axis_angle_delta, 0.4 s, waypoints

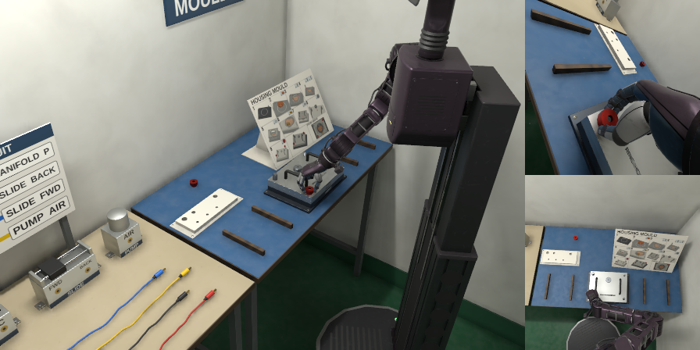R 325 -186 76, 0 0 -100, 100 2 0, 22, tips 15 22 104, 21 57 105, 7 57 105, -9 36 47, -18 35 43. Base. Camera 322 1175 1070, 10 -82 -57, -99 -12 0

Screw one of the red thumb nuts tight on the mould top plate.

position: 0.0 0.0 0.0; rotation: -0.01 0.00 -1.00 16.1; gripper: 0.7; thumb: 0.5 3.9 -2.2; index: -0.4 -2.0 -0.7; middle: -0.3 -2.2 -1.0; ring: 0.0 0.0 0.0; little: 0.0 0.0 0.0
base: 0.0 0.0 0.0
